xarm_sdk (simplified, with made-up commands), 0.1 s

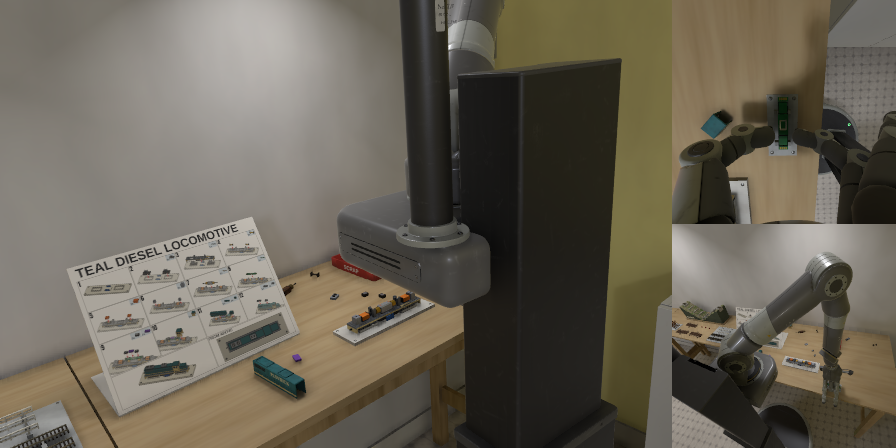R 312 -339 41, 0 -17 -99, -100 -3 0, 20, tips 0 -23 158, 30 125 157, 0 20 160, -30 125 156. Base. Camera -531 580 596, 82 -50 -29, -54 -84 -9
arm.set_servo_cartesian([312.0, -339.3, 41.0, 179.9, -9.5, -88.1])
arm.set_gripper_position(114)
arm.move_thumb(0.0, -23.3, 158.0)
arm.move_index(30.3, 124.8, 156.9)
arm.move_middle(0.0, 20.5, 159.8)
arm.move_ring(-30.3, 125.2, 156.4)
base.move(0.0, 0.0, 0.0)

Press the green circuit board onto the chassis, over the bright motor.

arm.set_servo_cartesian([312.1, -342.8, 32.7, 180.1, -10.1, -85.3])
arm.move_thumb(0.0, -22.5, 158.1)
arm.move_index(30.3, 124.9, 157.2)
arm.move_middle(0.0, 20.0, 159.6)
arm.move_ring(-30.3, 125.1, 156.5)
